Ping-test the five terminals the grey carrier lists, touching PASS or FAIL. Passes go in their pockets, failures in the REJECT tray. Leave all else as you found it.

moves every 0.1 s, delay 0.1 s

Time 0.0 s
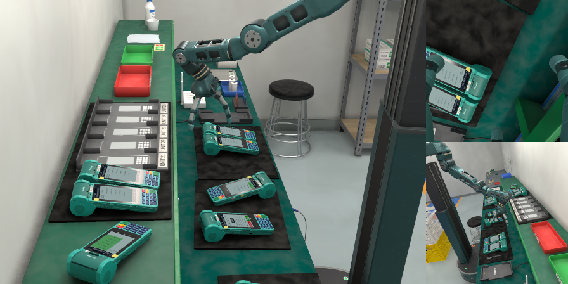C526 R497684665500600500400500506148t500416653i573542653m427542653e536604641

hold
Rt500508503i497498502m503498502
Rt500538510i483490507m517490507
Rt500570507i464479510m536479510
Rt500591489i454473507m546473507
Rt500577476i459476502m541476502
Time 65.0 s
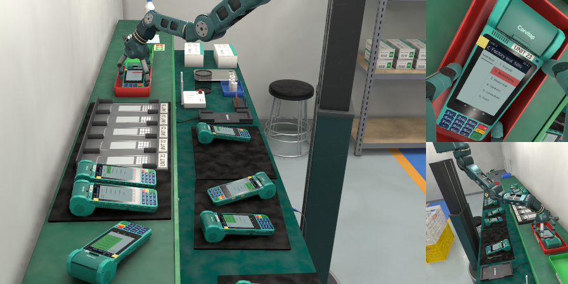C526 R430671738497597522600501510119t500438657i564537652m442534652e500609686

Rt500494496i497498501m503498501
Rt500500498i492495502m506496502
Rt500498499i497498500m498501500
hold
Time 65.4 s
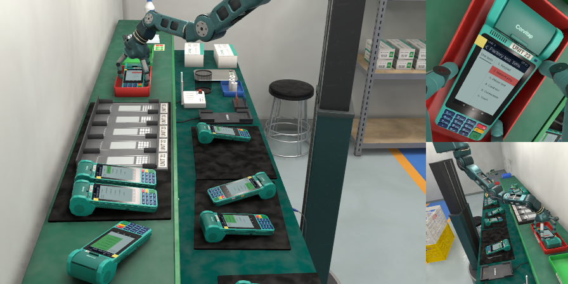C526 R430671738497597522600501510115t500434653i558534653m445532653e500609686

Rt500496499i502501499m494503499
hold
Rm497502500
Rt500499500
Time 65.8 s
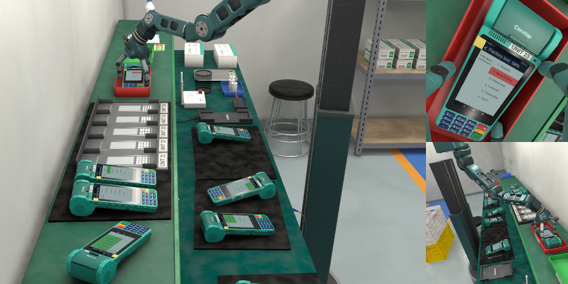C526 R430671738497597522600501510122t500431652i560535652m440535653e500609686

Rm499500500
hold
hold
R500496500
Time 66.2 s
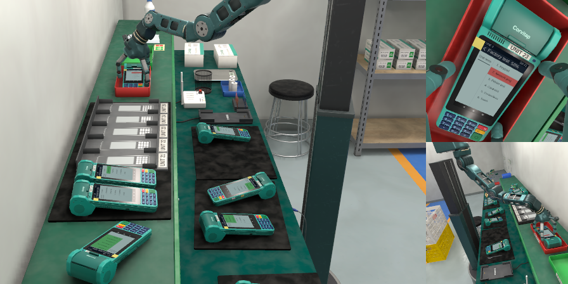C526 R430671738497597522600501510123t500430652i560535652m439535653e500609686

R501489500t500499500
R501483500
R501481500
R501481498
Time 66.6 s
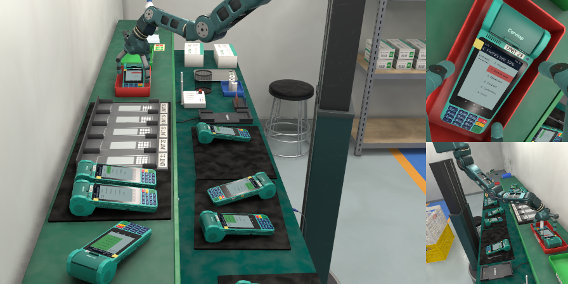C526 R430665738497597522599501510124t500430652i560535652m439535653e500609685

R502481497499499500500
R505478489498497500500
R510474478496494501500
R516475465496490500500
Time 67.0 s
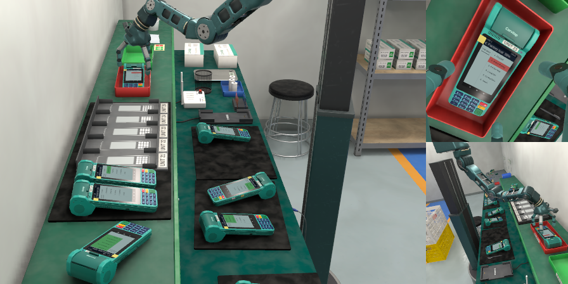C526 R432656733495598519599502515124t500430652i560535652m439535653e503612684

R522478454496488499500
R526485447497487499500
R528491445497487498500
R529496444497487498500
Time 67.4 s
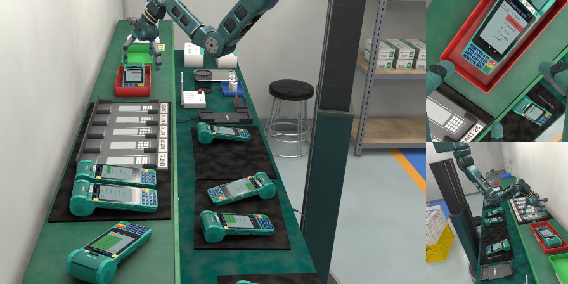C526 R443649712493599514595502532124t500430652i560535652m439535653e510622675

R530499444498487498500
R530501444499487499500
R530502445499487499500
R530504445498488499500
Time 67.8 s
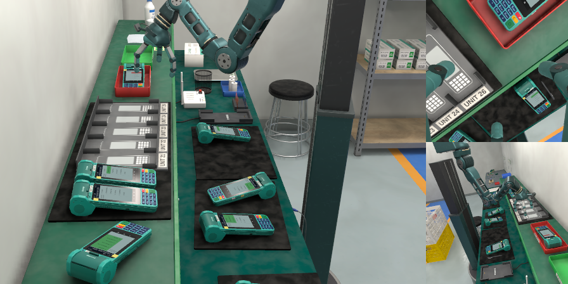C526 R454648692491599512588502547124t500430652i560535652m439535653e518629666

R530504444498488499500
R530505445498487499500
R531505445498487499500
R531506445498487499500
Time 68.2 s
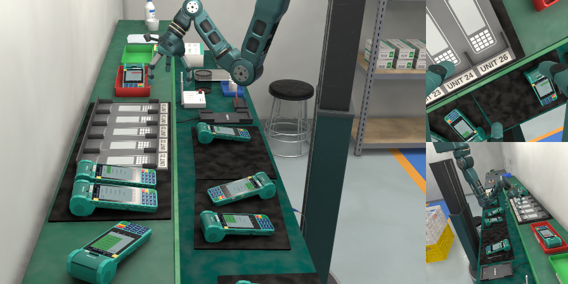C526 R469650666490599509577502564124t500430652i560535652m439535653e534636652

R531506446497487499500
R532507446497486498500
R532508447497485498500
R531510447496484498500
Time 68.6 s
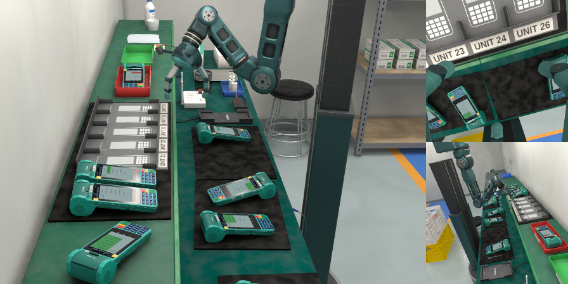C526 R483653643491599504562503578124t500430652i560535652m439535653e548638645

R530513447496484497500
R528516447496484497500
R526520447497483497500
R524525448497482498500
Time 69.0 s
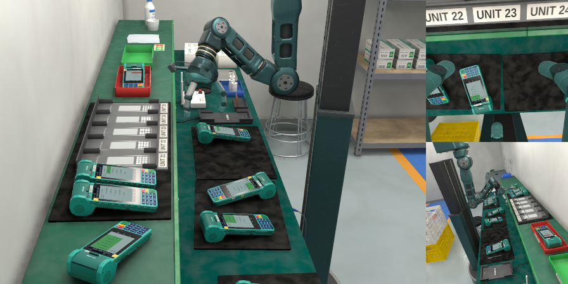C526 R495659621494600499542504591124t500430652i560535652m439535653e561638646

R522530449498482498500
R521533451499483499500
R520536452500483500500
R519538452500484501500
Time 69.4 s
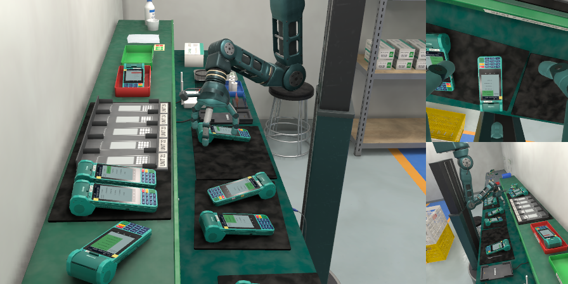C526 R505672601497600498518503598124t500430652i560535652m439535653e563637652

R518539452500484503500
R517539452499485504500
R517539453499485505500
R518540454500486505500
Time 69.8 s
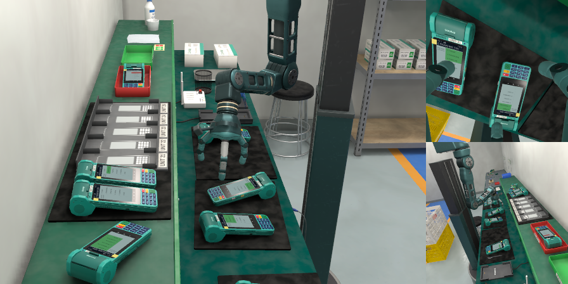C526 R512689581492600497495502600124t500430652i560535652m439535653e556638652

R518541455500487506500
R517539461500489506500
R515535468500491505500
R509524480499494503500
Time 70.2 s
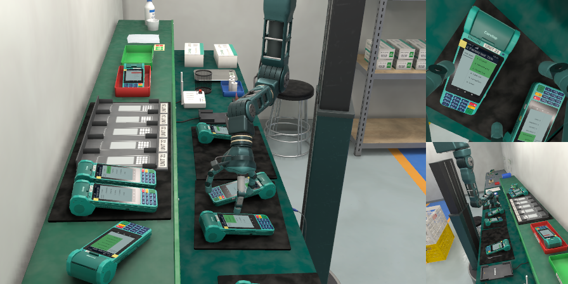C526 R519703566485599497481500598124t500430652i560535652m439535653e551638646

R504511491499498502500
hold
hold
hold
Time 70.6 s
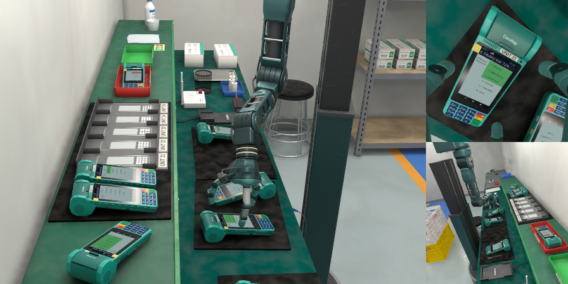C526 R521707563483598496478500597124t500430652i560535652m439535653e550638643

hold
hold
R499501500
R499501500
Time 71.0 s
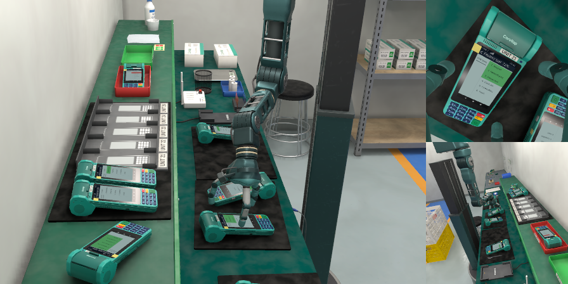C526 R521708563483598496477500597124t500430652i560535652m439535653e550638643

hold
hold
R500507499i501501500
R500514498500499499500
R500517499
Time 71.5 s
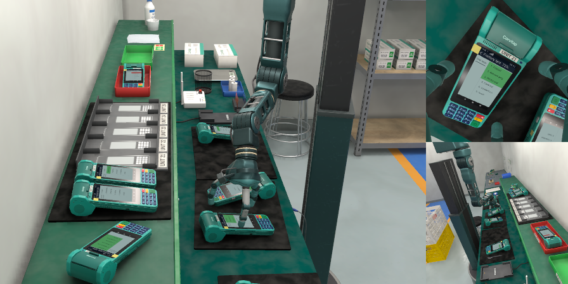C526 R520710562483598496477500597124t500430652i561535652m439535653e549638641

R500517500500500500500
R500515500
R501512500
R501508499
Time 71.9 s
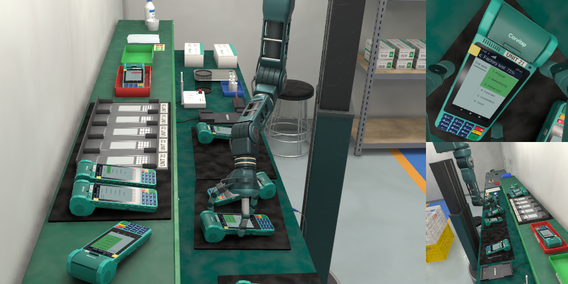C526 R520717562483599496477500597125t500430652i561535652m439535653e548638640

R500504499
R500501499
hold
R500500500
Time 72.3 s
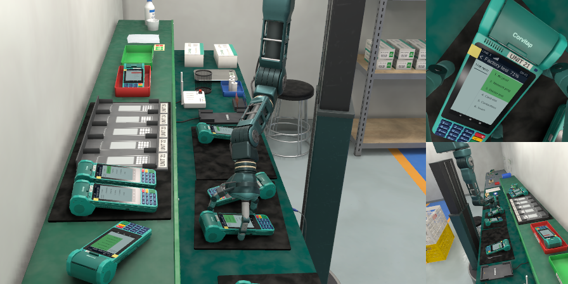C526 R521718562483599496477500597125t500430652i561535652m439535653e548638639

hold
Rt500510500i496497500m505497500
Rt500526502
Rt500526501
Rt500526500i495497501m504498500
Rt500526499i492496501m506497500
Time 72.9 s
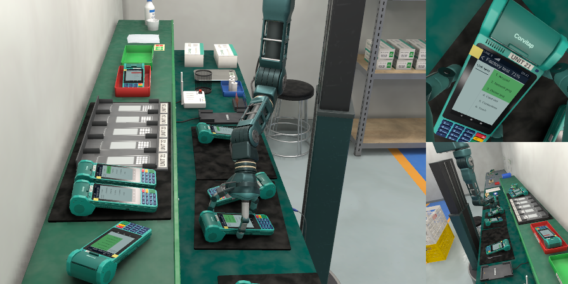C526 R521718562483599496477500597114t500441654i560534652m441534652e548638639

Rt500526499i490494501m508495500
Rt500528498i487493501m511494500
Ri485491501m512493501
Ri484491501m514492501
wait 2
R500487500
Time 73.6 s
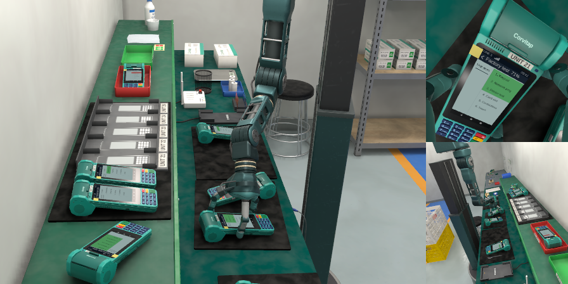C526 R521718562483598495477501597113t500441655i558534652m442533652e548638639

R500471501
R498453500500499500500
R499442502501498500500
R499437503
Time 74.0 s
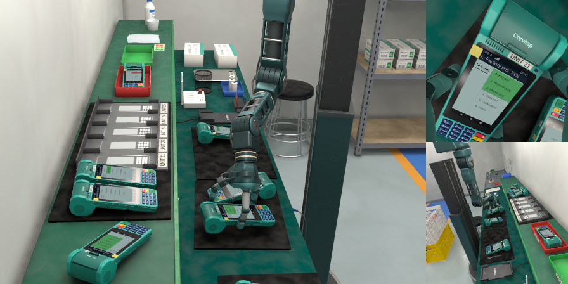C526 R520704562484599496476500597112t500441655i558534652m442533652e550638643

R499436504500499501500
R498437504499498501500
R497437504499498502500
R494438504499499503500
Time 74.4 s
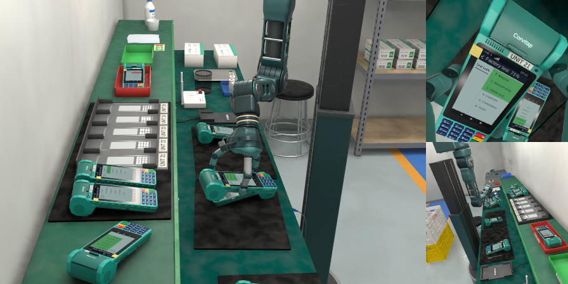C526 R520678564483598495473500596112t500441655i558534652m442533652e550638642

R489440505498500503500
R477446506498502503500
R465454507500504502500
R452466507501505501500
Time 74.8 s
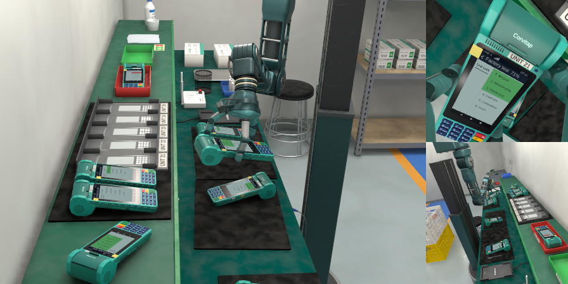C526 R513655567478597493475501597112t500441655i558534652m442533652e544638633

R444478507501506500500
R440487508501507499500
R439491508502506499500
R440493509501505499500
